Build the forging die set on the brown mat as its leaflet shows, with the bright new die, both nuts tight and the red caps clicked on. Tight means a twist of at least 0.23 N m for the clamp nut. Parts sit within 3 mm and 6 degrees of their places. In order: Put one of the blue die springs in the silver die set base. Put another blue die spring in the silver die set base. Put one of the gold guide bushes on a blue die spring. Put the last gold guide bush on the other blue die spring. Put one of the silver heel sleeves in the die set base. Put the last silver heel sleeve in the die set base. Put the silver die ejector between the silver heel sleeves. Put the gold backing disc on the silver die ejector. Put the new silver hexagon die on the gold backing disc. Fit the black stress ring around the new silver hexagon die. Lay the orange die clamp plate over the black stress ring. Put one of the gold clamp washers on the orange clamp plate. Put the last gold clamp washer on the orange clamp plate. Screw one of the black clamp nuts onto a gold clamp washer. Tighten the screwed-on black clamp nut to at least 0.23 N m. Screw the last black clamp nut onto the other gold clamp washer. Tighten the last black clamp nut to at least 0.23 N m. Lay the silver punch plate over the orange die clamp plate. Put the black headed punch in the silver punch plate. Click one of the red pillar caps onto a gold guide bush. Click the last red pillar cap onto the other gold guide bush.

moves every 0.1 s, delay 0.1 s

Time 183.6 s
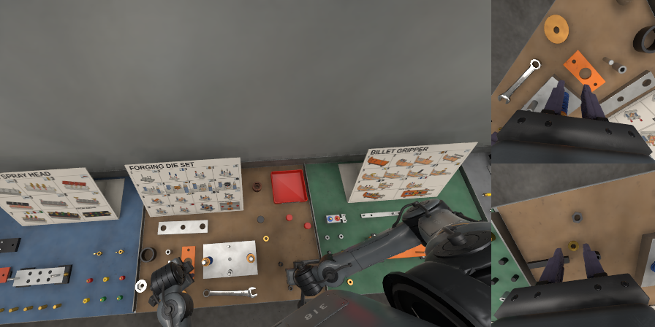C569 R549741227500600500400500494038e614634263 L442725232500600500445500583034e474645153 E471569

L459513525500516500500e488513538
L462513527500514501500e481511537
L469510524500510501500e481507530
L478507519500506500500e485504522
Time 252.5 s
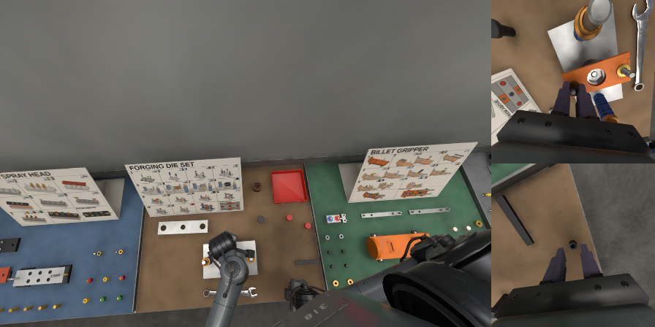C569 R545738212500600500488500401030e615637243 L484727251500600500455500410016e472649170 E471569

L500501500500524500500
L500501500500546500500
L500501500500556500500
L500501500500559500500
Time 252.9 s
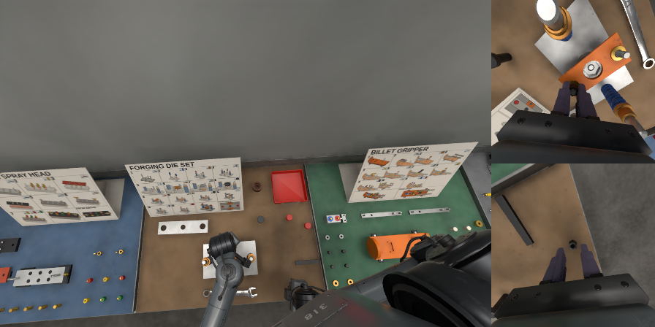C569 R545738212500600500488500401030e615637243 L484727251500600500414500449016e465649168 E471569

L500501500500559500500
L500501500500558500500
L500501500500558500500
L500501500500558500500
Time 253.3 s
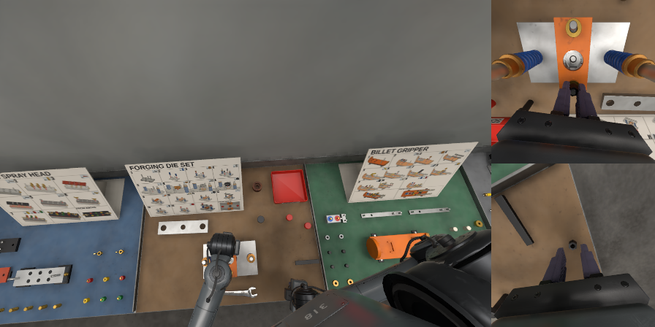C569 R545738212500600500488500401030e615637243 L484727251500600500406500533016e458649168 E471569

L500501500500559500500
L500501500500559500500
L500501500500558500500
L500501500500558500500
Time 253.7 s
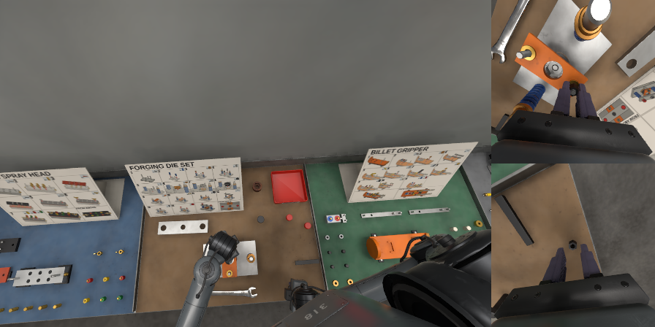C569 R545738212500600500488500401030e615637243 L484727251500600500466500594016e453649171 E471569

L500501500500558500500
L500501500500559500500
L500501500501559500500
L500501500501558500500
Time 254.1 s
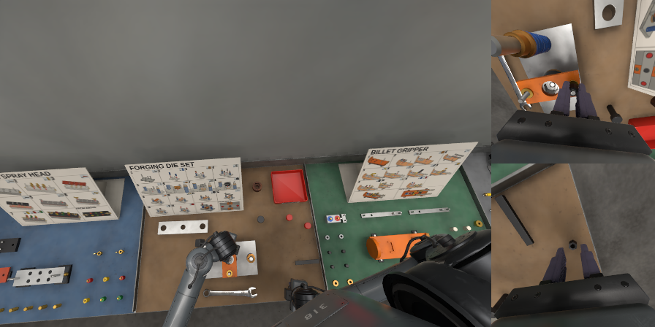C569 R545738212500600500488500401030e615637243 L484727251500600500551500586016e446649177 E471569

L500500500500558500500
L500500500500559500500e478494526
L500500500501559500500
L500500500501558500500
